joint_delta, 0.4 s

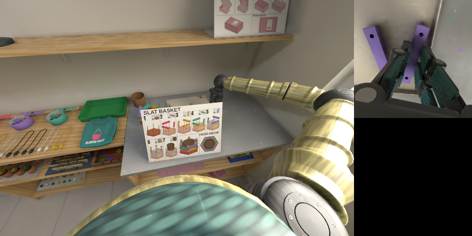R joints 97 75 72 103 -91 -78 -133, 671 -524 36, 0 0 -100, -32 -95 0, 17. Torso joints 591. Base. Head -20 47. Camera 125 -29 659, 64 -23 -73, -34 -94 0

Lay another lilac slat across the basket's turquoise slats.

R548476507536523455616483
